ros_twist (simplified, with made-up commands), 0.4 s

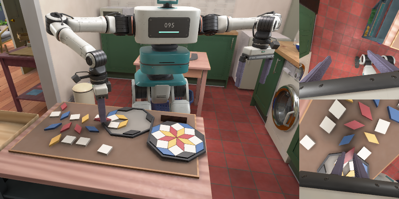R 422 -323 55, 0 -1 -100, -97 -25 0, 28. L 350 360 166, 0 0 -100, 20 -98 0, 128. Base. Camera 1180 -199 545, -88 9 -48, 10 100 1

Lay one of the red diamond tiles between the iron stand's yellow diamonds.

right_twist: {linear: {x: -0.034, y: 0.146, z: -0.018}, angular: {x: 0.00, y: -0.01, z: 0.53}}
right_gripper: {position: 0.023}
left_twist: {linear: {x: 0.000, y: 0.000, z: 0.000}, angular: {x: 0.00, y: 0.00, z: 0.00}}
left_gripper: {position: 0.128}
cmd_vel: {linear: {x: 0.000, y: 0.000}, angular: {z: 0.000}}
